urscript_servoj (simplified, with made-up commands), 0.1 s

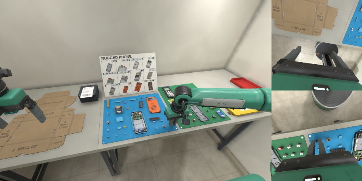R joints 91 65 -103 127 -97 80 -117, 446 -288 29, 0 0 -100, 0 100 0, 13. L joints 104 69 -82 125 -73 104 -122, 432 323 236, 0 0 -100, 0 -100 0, 110. Torso joints 601. Base. Camera 138 -17 550, 77 -15 -62, -19 -98 0
right: servoj([1.5832, 1.1275, -1.7964, 2.2127, -1.6956, 1.3936, -2.0478])
right: rq_move(225)
left: servoj([1.8170, 1.2081, -1.4301, 2.1843, -1.2796, 1.8189, -2.1222])
left: rq_move(0)
set_torso([0.601])
set_base([0.000, 0.000, 0.0000])

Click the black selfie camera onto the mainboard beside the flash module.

right: servoj([1.5756, 1.1275, -1.8000, 2.2108, -1.7042, 1.3870, -2.0551])
right: rq_move(233)
set_base([0.000, 0.000, -0.0002])
